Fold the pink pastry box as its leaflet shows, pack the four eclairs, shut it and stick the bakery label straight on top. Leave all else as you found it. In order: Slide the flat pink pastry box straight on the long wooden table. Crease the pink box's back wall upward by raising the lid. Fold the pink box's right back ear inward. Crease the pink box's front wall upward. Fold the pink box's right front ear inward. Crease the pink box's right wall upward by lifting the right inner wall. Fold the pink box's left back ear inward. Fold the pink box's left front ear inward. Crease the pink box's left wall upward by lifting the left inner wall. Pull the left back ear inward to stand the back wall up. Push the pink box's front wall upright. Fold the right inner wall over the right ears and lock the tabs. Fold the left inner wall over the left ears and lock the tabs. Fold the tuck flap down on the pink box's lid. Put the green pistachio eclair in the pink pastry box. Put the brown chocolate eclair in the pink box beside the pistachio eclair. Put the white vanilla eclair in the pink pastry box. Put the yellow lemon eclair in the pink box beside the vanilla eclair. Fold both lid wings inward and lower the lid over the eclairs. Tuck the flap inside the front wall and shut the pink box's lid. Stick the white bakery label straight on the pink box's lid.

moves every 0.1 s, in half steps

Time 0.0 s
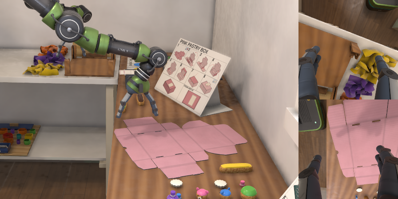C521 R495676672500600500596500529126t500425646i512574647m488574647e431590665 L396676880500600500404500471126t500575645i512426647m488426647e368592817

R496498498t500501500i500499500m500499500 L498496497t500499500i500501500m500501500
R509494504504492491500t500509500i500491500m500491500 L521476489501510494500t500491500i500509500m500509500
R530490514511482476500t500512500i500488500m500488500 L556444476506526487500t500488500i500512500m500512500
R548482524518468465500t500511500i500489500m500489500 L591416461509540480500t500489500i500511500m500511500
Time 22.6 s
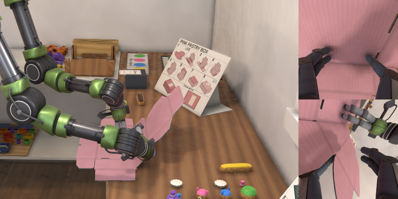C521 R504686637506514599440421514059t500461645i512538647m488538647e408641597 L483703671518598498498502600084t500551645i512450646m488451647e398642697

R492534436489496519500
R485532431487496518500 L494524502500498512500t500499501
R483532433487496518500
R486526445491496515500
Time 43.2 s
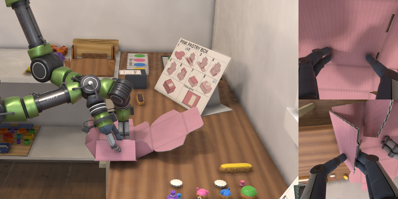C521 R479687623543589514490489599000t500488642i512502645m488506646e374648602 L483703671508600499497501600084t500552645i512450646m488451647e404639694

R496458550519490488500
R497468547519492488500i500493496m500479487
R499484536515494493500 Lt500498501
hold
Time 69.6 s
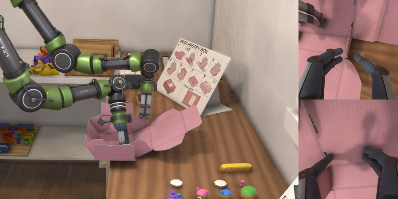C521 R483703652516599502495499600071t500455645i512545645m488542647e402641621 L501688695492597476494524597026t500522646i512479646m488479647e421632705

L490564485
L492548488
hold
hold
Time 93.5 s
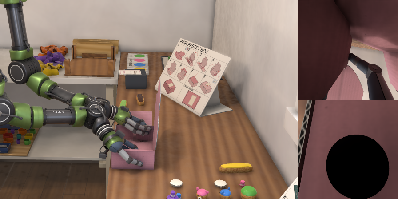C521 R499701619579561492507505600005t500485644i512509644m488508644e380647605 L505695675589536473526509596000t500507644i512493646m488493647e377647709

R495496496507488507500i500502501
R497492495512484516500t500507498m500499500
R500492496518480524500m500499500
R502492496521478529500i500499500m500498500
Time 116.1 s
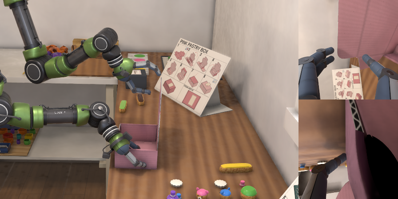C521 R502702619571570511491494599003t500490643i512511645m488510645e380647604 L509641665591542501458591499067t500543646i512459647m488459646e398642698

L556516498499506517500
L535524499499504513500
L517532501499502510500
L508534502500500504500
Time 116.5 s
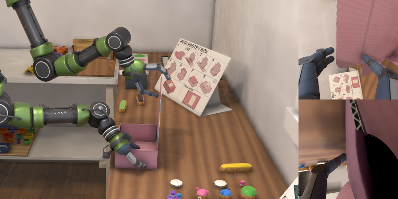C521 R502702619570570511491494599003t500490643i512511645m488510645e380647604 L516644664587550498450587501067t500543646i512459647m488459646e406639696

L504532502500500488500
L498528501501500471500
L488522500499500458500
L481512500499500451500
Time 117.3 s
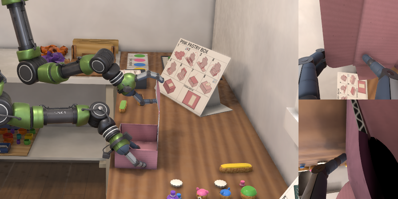C521 R502702619571570511491494599003t500490643i512511645m488510645e381647604 L513649664599513499487599500068t500543645i512457647m488458646e386646704

L484518501499500446500
L484524501500500445500
L481530500501500450500
L478538500501502457500t500502500i500502500
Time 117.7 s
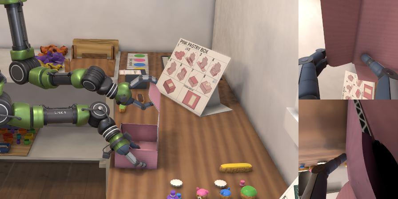C521 R502702619571570511491494599003t500490643i512511645m488510645e381647604 L510651665599485499515599500067t500541645i512457647m488457646e378647708

R497528499 L473546498
L471554499501502490500t500504500
L472560501501500509500
L478560500501500521500t500500501i500506500m500505501
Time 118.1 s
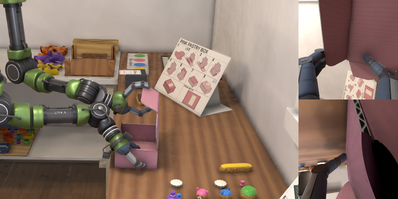C521 R502702619571570511491494599003t500490643i512511645m488510645e381647604 L505657665597475498525597499072t500544645i512455646m488455646e374647710

L488562500502500532500t500499500
L498564501501500542500t500499500i500506500m500506501
L510564501501498547500i500507500m500507500
L519558500500500545500i500508500
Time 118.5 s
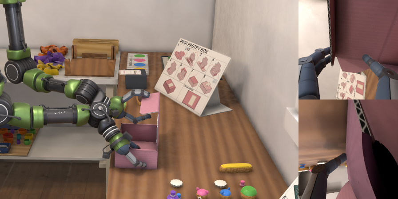C521 R502702619571570511491494599003t500490643i512511645m488510645e381647604 L503667665600494498506600500070t500543645i512455647m488455647e374647710

L516544499500500533500m500507500
Li500508500
Lm500507500
Li500507500m500507499
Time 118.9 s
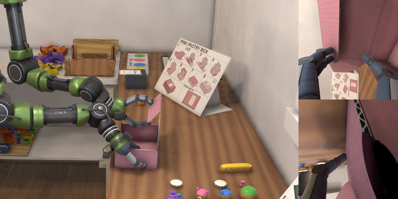C521 R502702619571570511491494599003t500490643i512511645m488510645e380647604 L505672664600507498493600500068t500543645i512458647m488458647e376647709

Lm500506499
L506506501
hold
Li500504499m500503499
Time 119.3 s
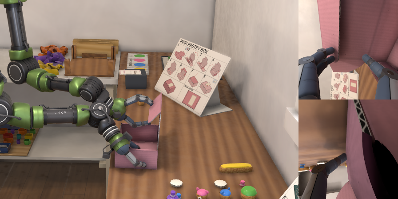C521 R502702619571570511491494599003t500490643i512511645m488510645e381647604 L505672664600507498493600500066t500543645i512460647m488460646e376647709

R497524499t500508497i500493498m500492498 L493500507t500495500i500501500m500501500
R497518499t500499500i500499500m500499500 L471490518
R497512499t500498500i500501500m500501500 L448480533t500495500i500499500m500500501
R497506499t500498500i500503500m500503500 L426472547t500499500i500502500m500502500
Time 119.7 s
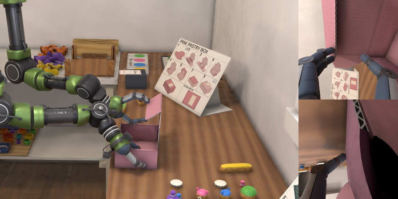C521 R502702619570571511491494599006t500488643i512511644m488511646e380647604 L500670667600508498492600500062t500538645i512459647m488460647e373648711

R496500500t500497500i500505501m500504500 L415468559t500496500i500505500m500506500
R494494499t500494501i500508502m500508500 L410468567
R496486500t500491502i500510503m500507501 L414474577t500495499i500507499m500505499
R497474499t500493502i500511503m500506501 L420484587t500494499i500507499m500506499
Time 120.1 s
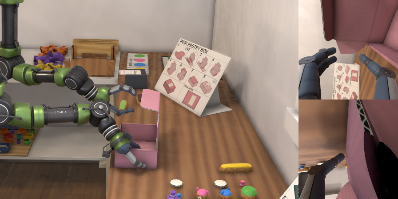C521 R501701619569572511491494599020t500481644i512519646m488518646e380647604 L487666678600509498491600500052t500534645i512464646m488466646e358647719

R496456500502500503500i500505501 L436494579t500501500i500501500m500500501
R490438499506498510500i500501500m500502500 L461498554m500499501
R485424498511498517500t500495500i500503499m500505500
R480418499513496520500m500505500 Li500499500m500499500
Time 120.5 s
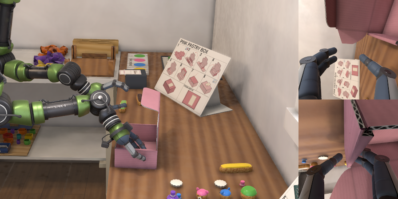C521 R500691619565575514491490599028t500477645i512523647m488522646e380647604 L480665687600508498492600500053t500535645i512465647m488466647e347644722

R475416497513494525500t500496500i500503500
R470416498514492526500
R471430499513492525500
R478454500
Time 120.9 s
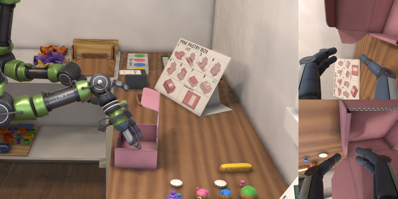C521 R496679619554582522489481598033t500474645i512525647m488525647e381647604 L481665687600508498492600500054t500536645i512465647m488465647e347644722

hold
hold
hold
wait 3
L494498499
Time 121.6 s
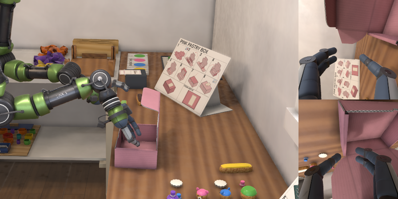C521 R495678619552582523489480597033t500474645i512525647m488525647e382647604 L481665687600508498492600500054t500536645i512465647m488465647e347644722

L493498500
hold
R499500498
hold
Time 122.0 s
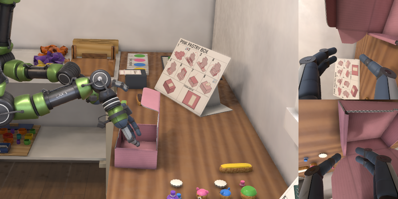C521 R495678619552582523489480597033t500474645i512525647m488525647e382647604 L480665687600508498492600500054t500536645i512465647m488465647e347644723

hold
hold
R495470482519508493500t500493501i500506500m500507500 L498502515496480509500
R492440462536514486500t500490501i500510500m500510500 L497504533491460520500
R490414447551520479500 L496504545486444526500
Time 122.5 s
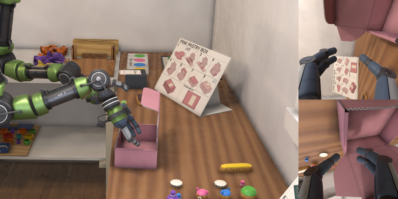C521 R495675617555579527491473596043t500469646i512529647m488529647e380647603 L480666689599512506488599497054t500536645i512465647m488465647e348645722

R490404440555522474500 L495504551484438527500
R490402440557524473500 L496506553481436526500
R490402440555524472500 L498506556478434526500
R490400440551522472500 L498508556476434525500
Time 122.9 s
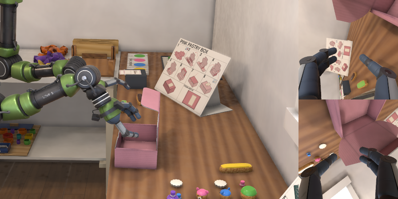C521 R494659608569560541497446584053t500464646i512535647m488534647e374648602 L479667698589529536477595481054t500536645i512465647m488465647e357646719

R489404443545520474500 L499508558475434523500
R492428458530514481500 L499508558472436520500
R494458475 L501508557470436517500
L501506557468436513500
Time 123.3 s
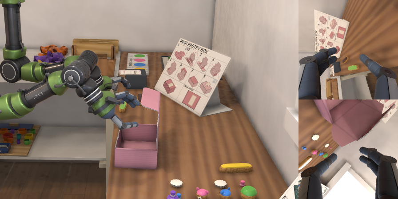C521 R493646600579542545497431572053t500464646i512535647m488535647e372648602 L479669708567545559477588459054t500536645i512465647m488465647e368648713

L500508559467436512500
L500508559468436509500
L498508560467436507500
L498508560466436503500
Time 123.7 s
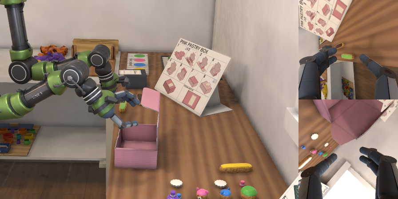C521 R493646600579542545497430572053t500464646i512535647m488535647e371648602 L479671717541560568490578438054t500536645i512465647m488465647e377647711

L499506562467436500500
L499508562466436495500
L499508562465436494500
L498508560466436491500
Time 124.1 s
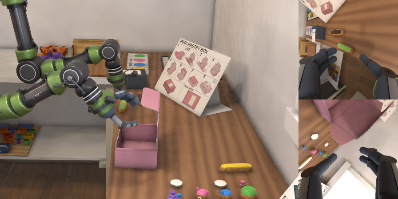C521 R493646600579542545497430572053t500464646i512535647m488535647e371648602 L478673727517573566516564425054t500536645i512465647m488465647e384646711

L498508563469436489500
L498508563470436486500
L498510563470436483500
L497508562473436480500
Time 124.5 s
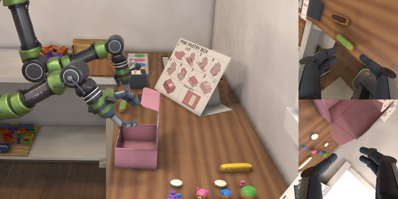C521 R493646600579542545496430572053t500464646i512535647m488535647e371648602 L478674737501583555547549426054t500536645i512465647m488465647e387646713

L495510563474438478500
L495510563477438475500
L495510563478438474500
L495510563482436471500
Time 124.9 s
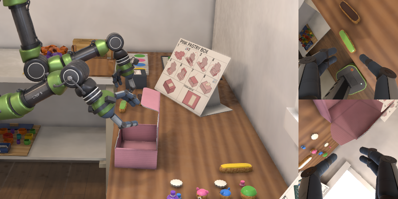C521 R493646600579542545496430572053t500464646i512535647m488535647e371648602 L478676746494591542575532442054t500536645i512465647m488465647e387646716

L494510561483436470500
L494516561487436468500
L493522556489438469500
L495540544492440469500
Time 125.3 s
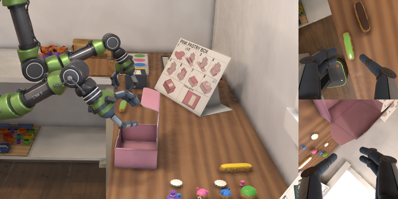C521 R493646600579542545497430572053t500464646i512535647m488535647e371648602 L477679756496595532595513471054t500536645i512465647m488465647e383646717

L495552529495446470500
L496544517498462478500
L497526507
hold
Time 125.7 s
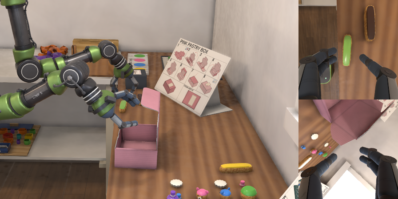C521 R493646600579542545497430572053t500464646i512535647m488535647e371648602 L477686760501596529600500495054t500536645i512465647m488465647e378647715

hold
hold
L497500499500500500500
L497512499t500498500i500502500m500502500
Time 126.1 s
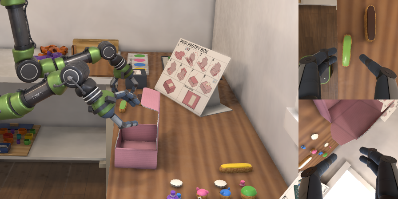C521 R493646600579542545497430572053t500464646i512535647m488535647e371648602 L477686760502596529600500495054t500536645i512465647m488465647e378647715

L496536500t500495499i500504499m500505499
L494558502t500498500i500501500m500502500
L492570503t500495499i500504499m500504499
L494570502t500500501i500500501m500501500
